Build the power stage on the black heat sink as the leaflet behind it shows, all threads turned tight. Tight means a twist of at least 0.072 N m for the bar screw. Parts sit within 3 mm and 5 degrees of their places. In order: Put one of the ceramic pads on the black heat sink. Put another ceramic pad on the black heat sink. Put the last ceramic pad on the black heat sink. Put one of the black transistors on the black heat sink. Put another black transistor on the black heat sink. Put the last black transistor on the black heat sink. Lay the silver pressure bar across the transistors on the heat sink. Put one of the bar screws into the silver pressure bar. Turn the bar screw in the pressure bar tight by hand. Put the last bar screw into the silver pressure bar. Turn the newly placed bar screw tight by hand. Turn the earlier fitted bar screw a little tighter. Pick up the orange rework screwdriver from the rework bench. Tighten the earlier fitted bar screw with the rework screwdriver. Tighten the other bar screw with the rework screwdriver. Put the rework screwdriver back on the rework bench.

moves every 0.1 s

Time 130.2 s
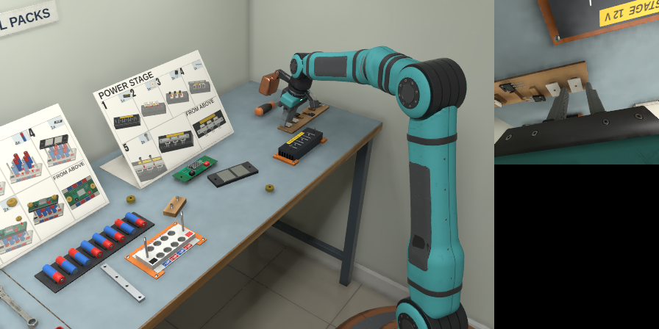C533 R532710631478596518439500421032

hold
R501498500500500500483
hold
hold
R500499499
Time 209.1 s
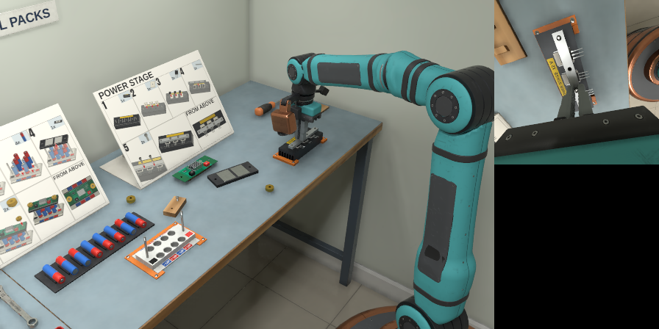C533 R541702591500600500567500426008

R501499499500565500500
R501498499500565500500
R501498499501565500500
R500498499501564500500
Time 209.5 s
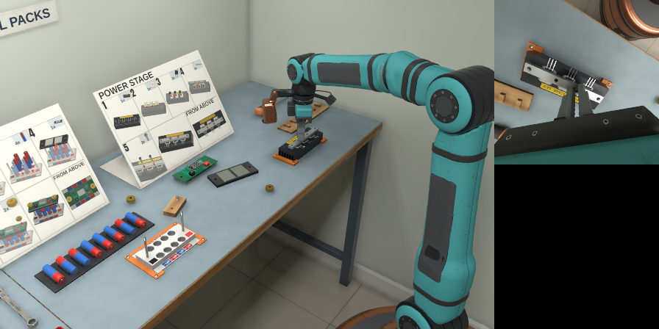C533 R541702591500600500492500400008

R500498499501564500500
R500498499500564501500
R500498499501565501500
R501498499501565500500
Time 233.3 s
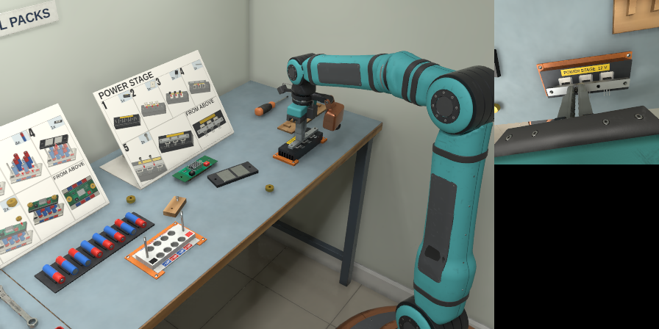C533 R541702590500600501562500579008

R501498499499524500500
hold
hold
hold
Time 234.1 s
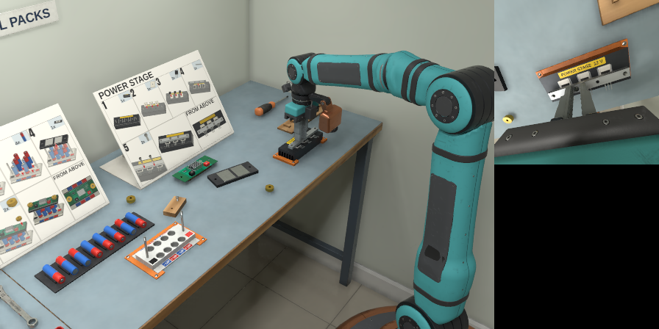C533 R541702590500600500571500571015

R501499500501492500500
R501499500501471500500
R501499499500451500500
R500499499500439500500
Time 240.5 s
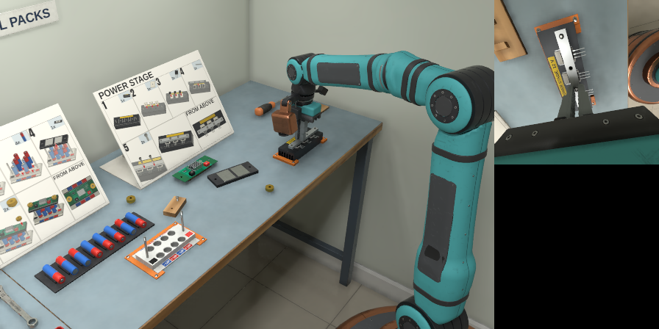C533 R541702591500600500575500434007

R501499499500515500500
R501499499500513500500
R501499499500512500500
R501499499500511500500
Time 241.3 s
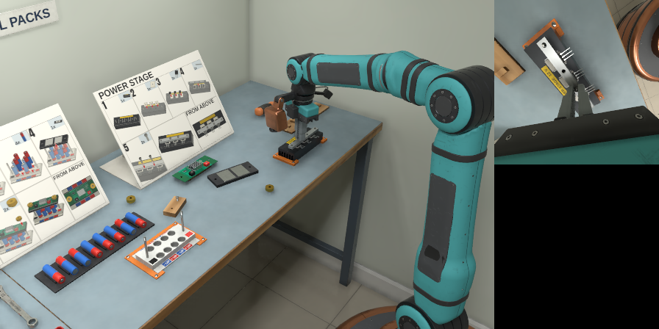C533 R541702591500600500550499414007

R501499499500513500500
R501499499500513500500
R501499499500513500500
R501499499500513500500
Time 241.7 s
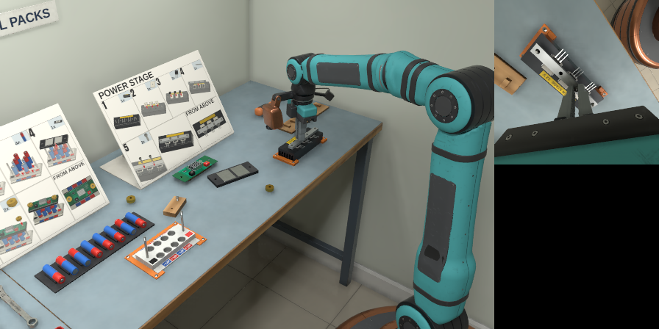C533 R541702591500600499535499406007

R501499499500512500500
R501499499500500500500
hold
R501499499500495500500
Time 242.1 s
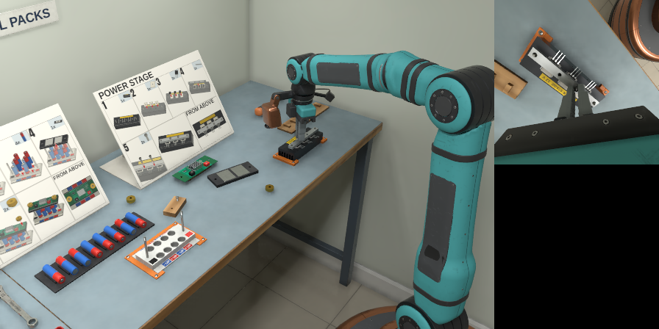C533 R541702591500600499531499405007

hold
hold
R501499499500504500500
R501499499500508500500
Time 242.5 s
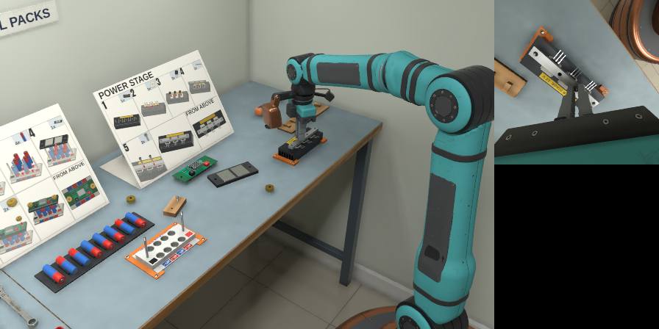C533 R541702591501600499531499405007

R501499499500514500500
R501499499500518500500
R501499499500518500500
R501499499500515500500
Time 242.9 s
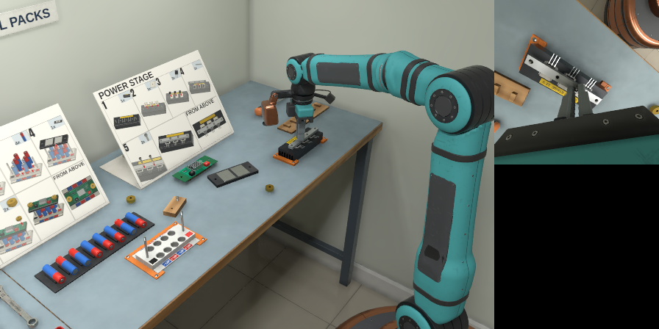C533 R541702591500600499512499401008

R501499499500512500500
R501499499500511500500
R501499499500511500500
R501499499500513500500
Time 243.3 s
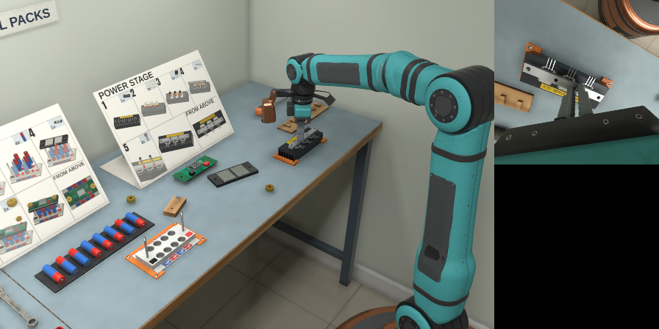C533 R541702591500600499497499400008

R501499499500523500500
R501499499500534500500
R501499499501542500500
R501499499501542500500
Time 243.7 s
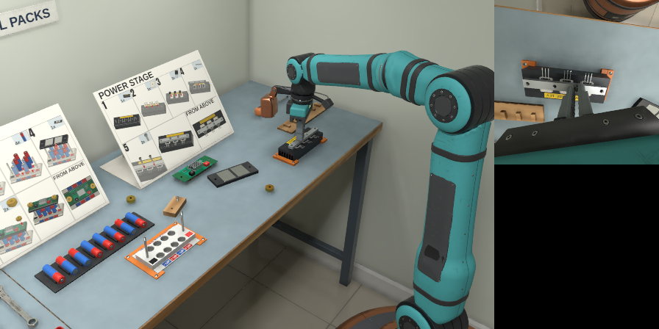C533 R541702591500600499461499408008

R501499499501534500500
R501499499500524500500
R501499499500517500500
R501499499500515500500
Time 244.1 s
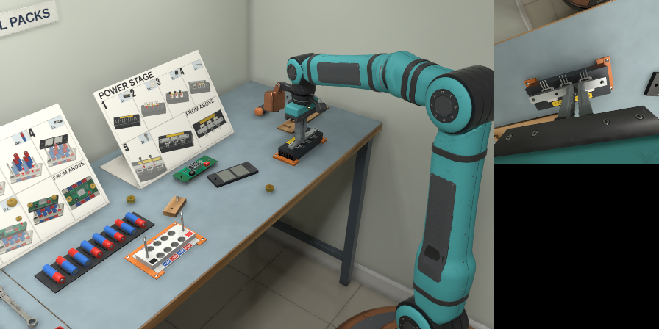C533 R541702591500600500431500427008

R501499499500515500500
R501499499500515500500
R501499499500515500500
R501499499500515500500
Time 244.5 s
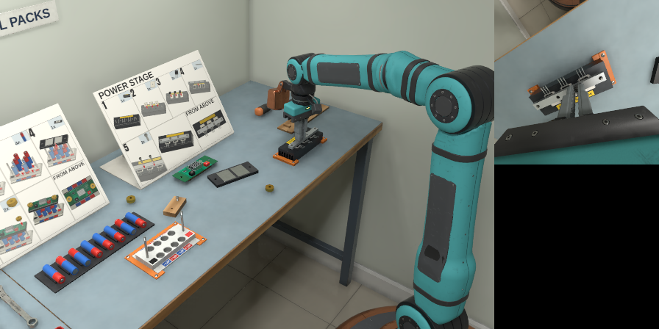C533 R541702591500600500419500441007

R500499499500515500500
R500499499500515500500
R500499499500514500500
R501499499500516500500
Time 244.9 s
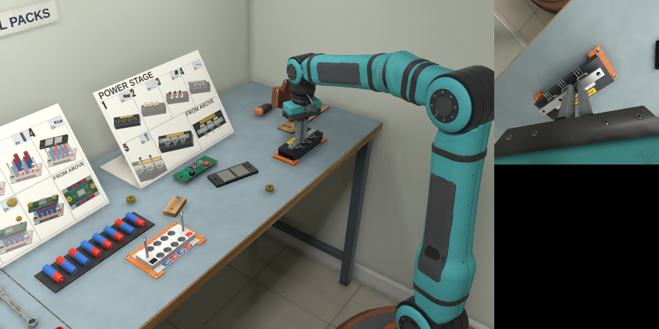C533 R541702591500600499410500457007

R501499499500525500500
R501499499500534500500
R500499499500536500500
R500499499500531500500
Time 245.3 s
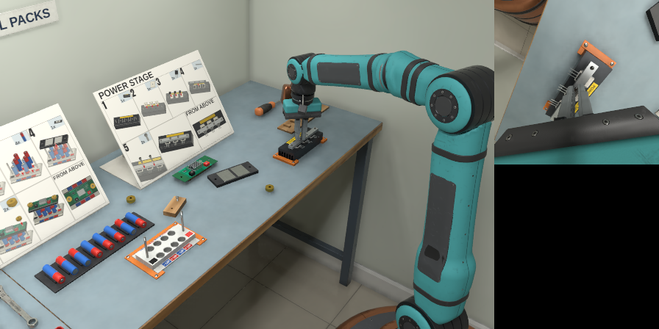C533 R541702591500600499400500493008

R500499499500520500500
hold
hold
hold
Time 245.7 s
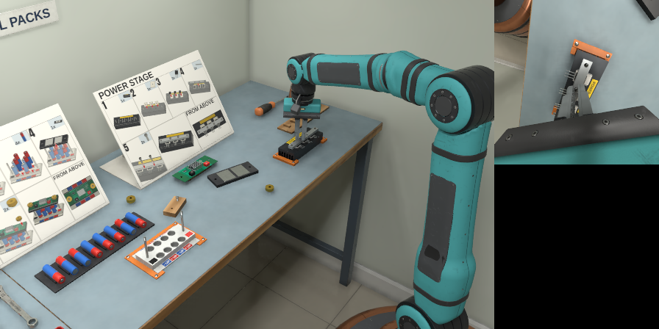C533 R541702590500600499401500510008

R501499499500500500510
hold
hold
hold
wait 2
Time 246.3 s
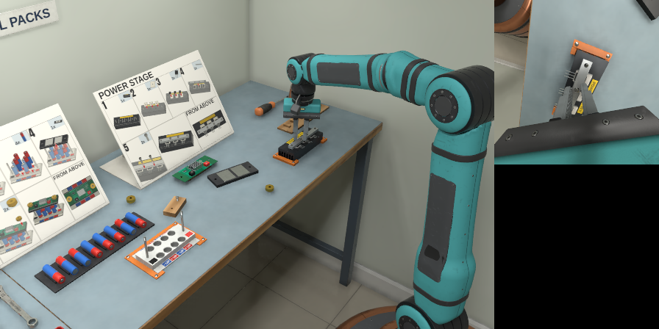C533 R541702590500600499401500510018

R500490499
R499481498
R493468494501498500500
R486460488503495501506
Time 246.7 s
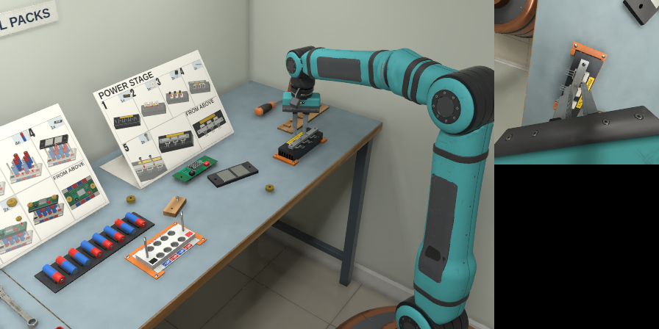C533 R539695589500600500400500509018

R472460478506491504500
R460467468509487506500
R450478461513483509500
R444486457515480510500
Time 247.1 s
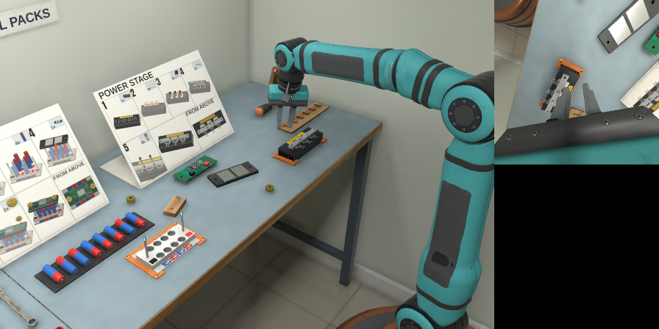C533 R524684578492599511401493491024

R442492455515477510500
R441495455513475509500
R441497455510474506500
R441498455506474503500
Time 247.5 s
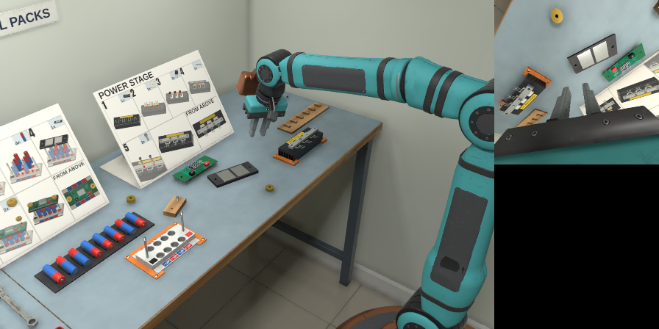C533 R503682562478595522409488460024

R440499455504473500500
R440500455503473498500
R441501455502474496500
R441502455499474493500
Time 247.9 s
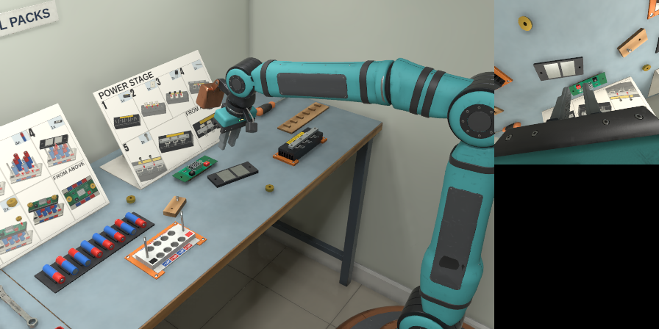C533 R482683546475595517426493433024

R442505456496475489500
R442510457494477486500
R445518458493479484500
R450526461493481484500
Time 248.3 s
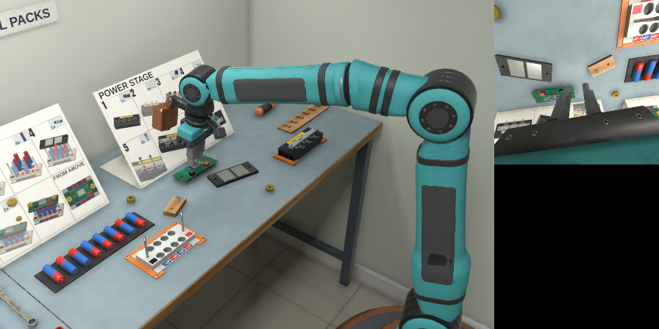C533 R461687530489599506448500415024

R460536469494484487500
R471542478496487491500
R484539487498492495500
R493530493499496498500
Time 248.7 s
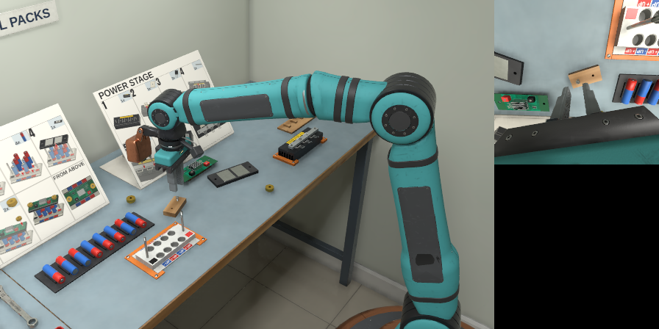C533 R451701523500600501461501408024

R499516497
R501506499
hold
hold
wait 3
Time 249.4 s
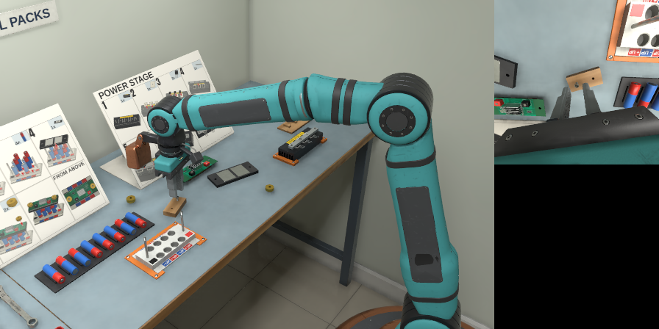C533 R451704523500600501461501408024

R501505499
R501511500
R501512500
R501509500
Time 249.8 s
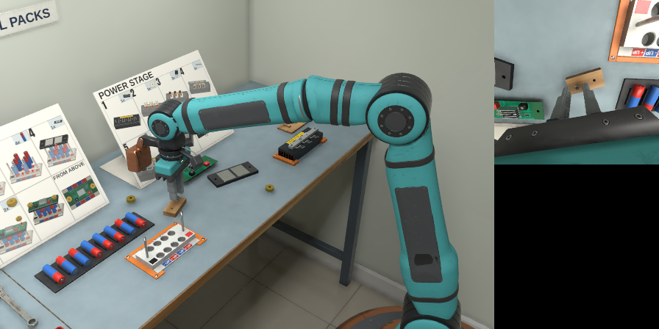C533 R451708523500600501461501408024

R501504499
hold
hold
R501498499499500500476
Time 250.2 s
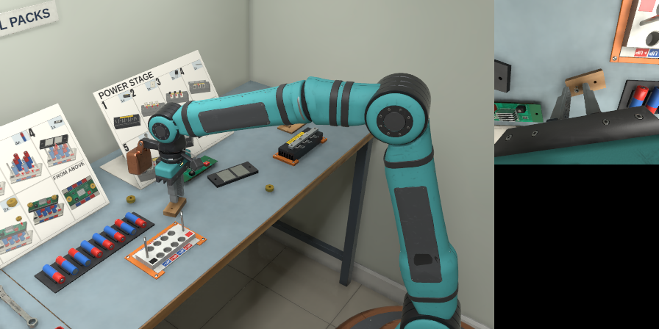C533 R451709523500600501461501408024

hold
hold
hold
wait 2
R501491499
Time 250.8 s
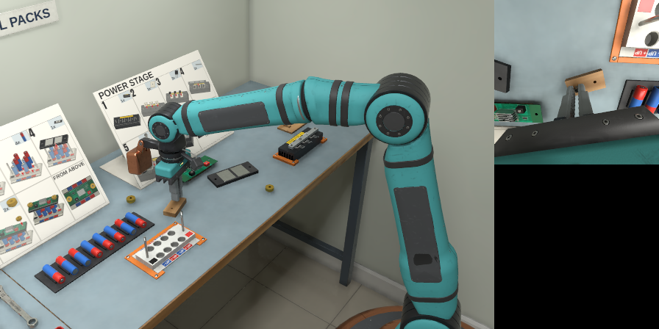C533 R451709523500600500461500408008

R501482500
R505466503501497501500
R511454507501494502500
R524449516503487505500
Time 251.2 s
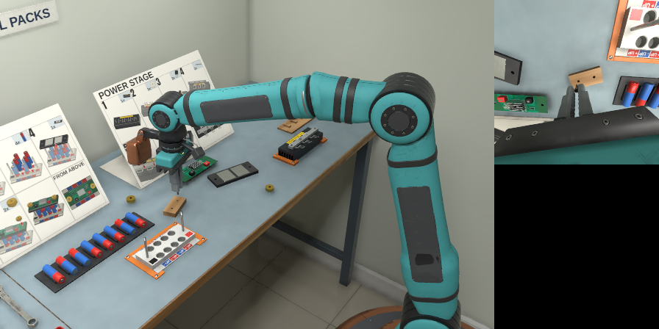C533 R452699524499600500464500407008

R535452525506480509500
R545463533509474511500
R550473537512471512500
R552483538515469511500
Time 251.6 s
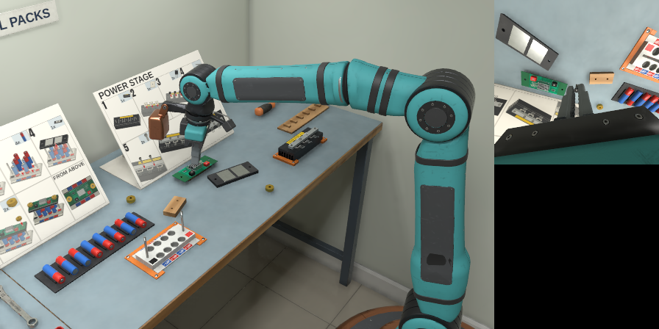C533 R466685535486599507492506400008

R552489538516468508500
R551494538516468503500
R550497538515467498500
R549499537514466494500
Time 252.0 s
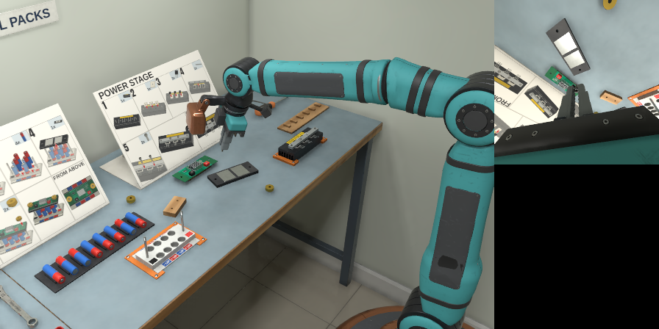C533 R484683549474595517531525408008

R549500536513466492500
R549501536512466490500
R549502536512466489500
R549502536511466488500
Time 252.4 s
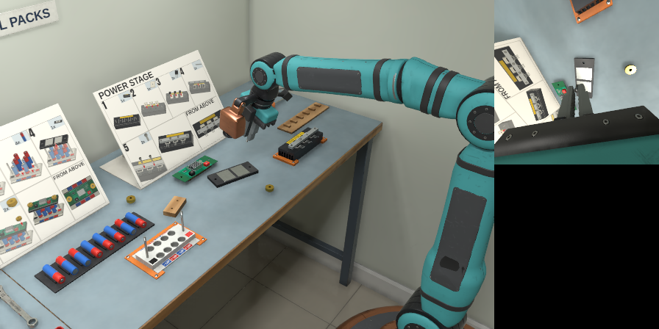C533 R502683563476595521569532435008

R549501536510467488500
R550501537506467486500
R551501538502467484500
R552501540497467482500
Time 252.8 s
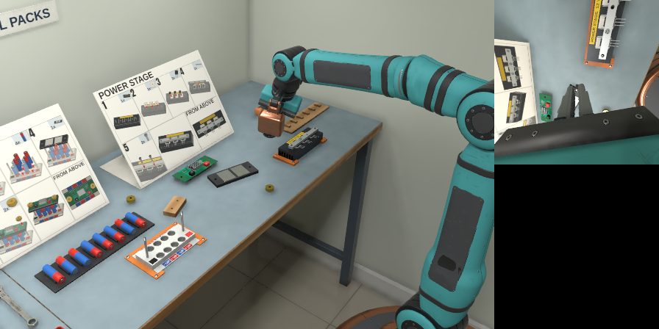C533 R520684576482596520593523473008

R552500540493468482500
R553501540491470484500
R552504539490473487500
R545513533491478491500
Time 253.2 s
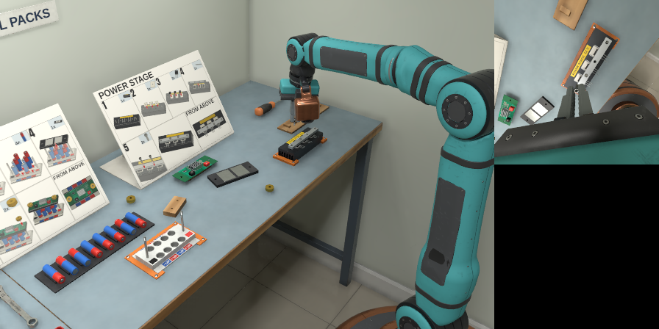C533 R538685591495600506599504510008

R533523525494483494500
R520527514497490497500
R510524506
R504515501
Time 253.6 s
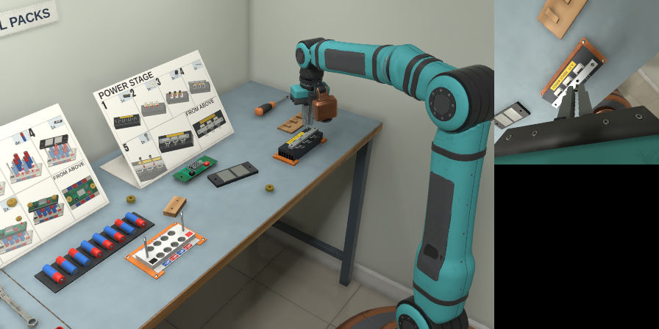C533 R547694598499600500597500525008

R501506500
R500501500
hold
hold
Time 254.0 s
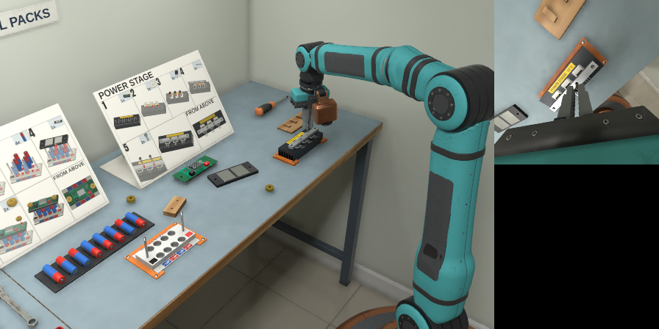C533 R547696598500600500597500525008

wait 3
R501500499
R500502499
R500504499
R500505499
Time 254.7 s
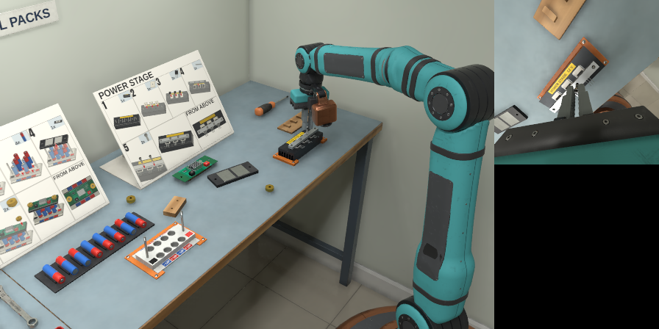C533 R547697598500600500597500525008

R501505499
R501505499
R501504499
R501504499
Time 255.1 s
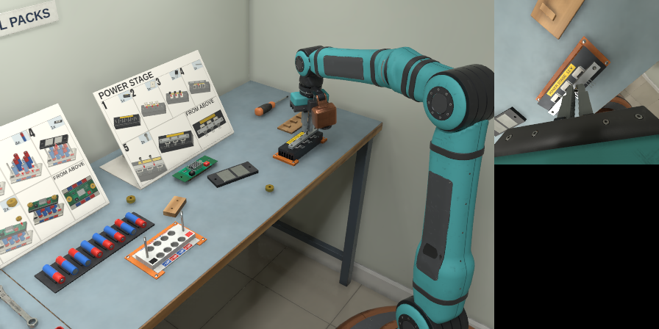C533 R547699598500600500597500525008

R501504500
R500505500
R500504500
R501504499
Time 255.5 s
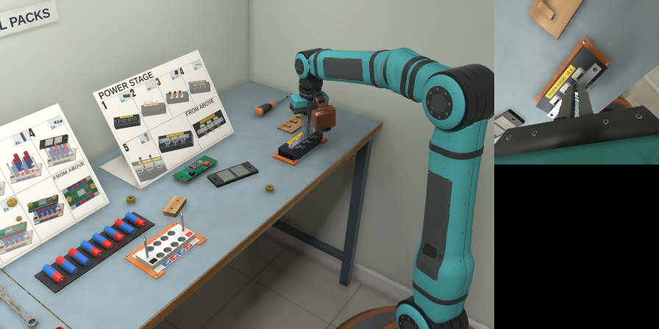C533 R547701598500600500597500525008

R501503499500500500500
hold
hold
hold
R501499499500522500500
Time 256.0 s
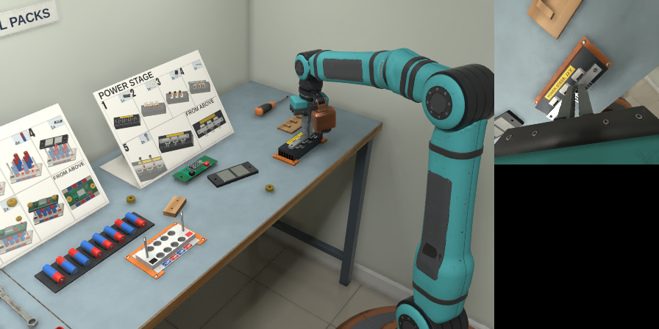C533 R547702598500600500597500525008

R501499499500545500500
R501499499500561500500
R501499499500564500500
R500499499500564501500
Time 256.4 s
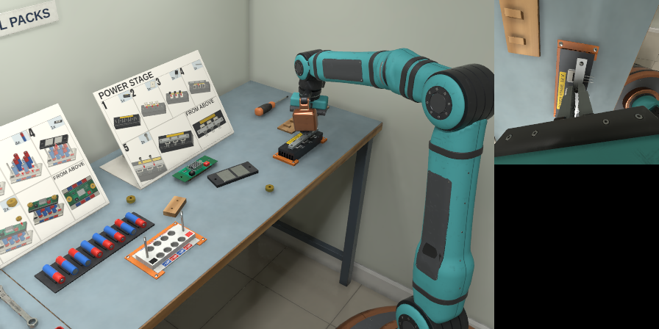C533 R547702598501600500592500462008

R500499499500564501500
R500499499500564501500
R500499499500565501500
R500499499501565501500
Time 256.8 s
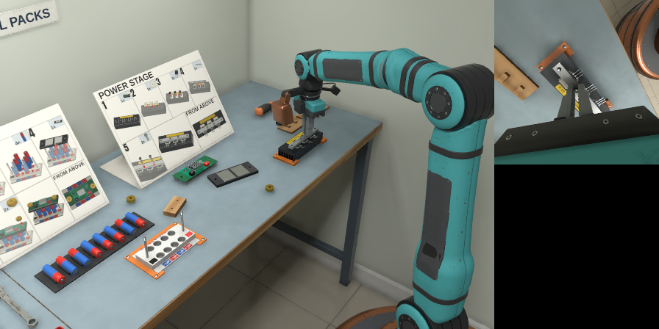C533 R547702598500600500536500407008

R500499499501565500500
R500499500501564500500
R500499500500564501500
R500499500501564501500
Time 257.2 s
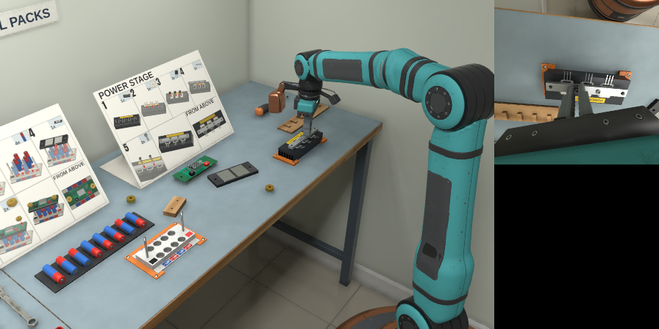C533 R547702598500600500457500410008

R500499500501565500500
R500499500501565500500
R500499500501565500500
R501499500501564500500
